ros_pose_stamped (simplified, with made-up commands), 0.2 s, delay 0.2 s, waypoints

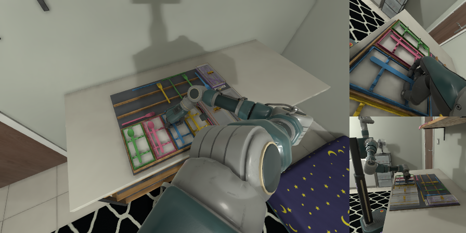R 309 -376 24, 7 1 -100, 55 83 4, 8, tips 18 30 106, 19 62 108, 7 44 65, -10 43 57, -22 41 52. Base. Head -56 55. Camera 91 -65 656, 32 -47 -82, -83 -56 0
pose: {position: {x: 0.3090, y: -0.3755, z: 0.0235}, orientation: {x: 0.290, y: 0.956, z: 0.013, w: 0.032}}
gripper: {position: 0.0076}
thumb: {thumb_x: 0.0176, thumb_y: 0.0304, thumb_z: 0.1061}
index: {index_x: 0.0185, index_y: 0.0616, index_z: 0.1081}
middle: {middle_x: 0.0066, middle_y: 0.0443, middle_z: 0.0647}
ring: {ring_x: -0.0100, ring_y: 0.0425, ring_z: 0.0572}
little: {little_x: -0.0215, little_y: 0.0407, little_z: 0.0523}
base: {forward: 0.0000, left: 0.0000, turn_left: 0.000}
head: {pan: -0.972, tilt: 0.960}

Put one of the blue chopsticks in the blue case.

pose: {position: {x: 0.3117, y: -0.3766, z: 0.0349}, orientation: {x: 0.288, y: 0.957, z: 0.013, w: 0.032}}
gripper: {position: 0.0073}
thumb: {thumb_x: 0.0176, thumb_y: 0.0301, thumb_z: 0.1060}
index: {index_x: 0.0181, index_y: 0.0622, index_z: 0.1080}
middle: {middle_x: 0.0066, middle_y: 0.0442, middle_z: 0.0710}
ring: {ring_x: -0.0100, ring_y: 0.0425, ring_z: 0.0606}
little: {little_x: -0.0215, little_y: 0.0402, little_z: 0.0548}
base: {forward: -0.0001, left: -0.0001, turn_left: 0.000}
head: {pan: -0.970, tilt: 0.960}
